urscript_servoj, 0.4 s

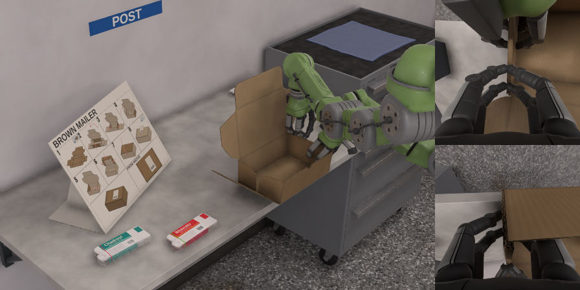R joints -7 -11 31 92 150 104 63, 542 -128 32, 43 10 -90, -5 99 9, 3, tips 19 -12 144, 18 7 143, -18 7 143, -18 -12 144. L joints -29 53 4 43 148 118 82, 611 -131 98, 1 -16 -99, -3 99 -16, 0, tips 19 5 145, 18 -7 146, -18 -7 147, -18 4 145. Torso joints 750. Base. Camera -488 1392 1161, 60 -62 -51, -72 -70 0
servoj([-0.1237, -0.1937, 0.5452, 1.6077, 2.6207, 1.8154, 1.1045]) # right
rq_move(248) # right
set_thumb([0.019, -0.012, 0.144]) # right
set_index([0.018, 0.007, 0.143]) # right
set_middle([-0.018, 0.007, 0.143]) # right
set_ring([-0.018, -0.012, 0.144]) # right
servoj([-0.5003, 0.9257, 0.0761, 0.7582, 2.5811, 2.0642, 1.4253]) # left
rq_move(255) # left
set_thumb([0.019, 0.005, 0.145]) # left
set_index([0.018, -0.007, 0.146]) # left
set_middle([-0.018, -0.007, 0.147]) # left
set_ring([-0.018, 0.004, 0.145]) # left
set_torso([0.750])
set_base([0.000, 0.000, 0.0000])

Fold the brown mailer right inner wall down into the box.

servoj([-0.1239, -0.1924, 0.5473, 1.6081, 2.6214, 1.8180, 1.1012]) # right
rq_move(244) # right
set_thumb([0.019, -0.013, 0.144]) # right
set_index([0.018, 0.009, 0.143]) # right
set_middle([-0.018, 0.009, 0.144]) # right
set_ring([-0.018, -0.013, 0.145]) # right
servoj([-0.5011, 0.9329, 0.0563, 0.7442, 2.6016, 2.0263, 1.4443]) # left
set_thumb([0.019, 0.003, 0.145]) # left
set_index([0.018, 0.001, 0.143]) # left
set_middle([-0.018, 0.001, 0.143]) # left
set_ring([-0.018, -0.001, 0.143]) # left
set_base([0.000, 0.000, 0.0001])
